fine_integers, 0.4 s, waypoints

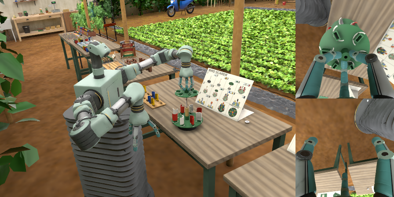R 368 -291 277, 1 0 -100, -1 100 0, 142, tips 0 -82 147, 71 41 147, -71 41 147. L 477 300 286, 0 0 -100, -12 99 0, 19, tips 0 21 147, 13 -9 145, -13 -9 145. Base. Camera 762 -1210 942, -32 85 -42, 95 31 -9
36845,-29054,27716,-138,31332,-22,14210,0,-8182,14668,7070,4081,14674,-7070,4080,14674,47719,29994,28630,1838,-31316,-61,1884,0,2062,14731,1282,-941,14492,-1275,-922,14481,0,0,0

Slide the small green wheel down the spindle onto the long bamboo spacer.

36832,-29047,27733,-137,31337,-33,14210,0,-8180,14669,7068,4079,14675,-7068,4079,14675,47668,29962,28013,1840,-31335,-43,428,0,-480,13325,-18,859,13392,125,1078,13281,-7,3,0
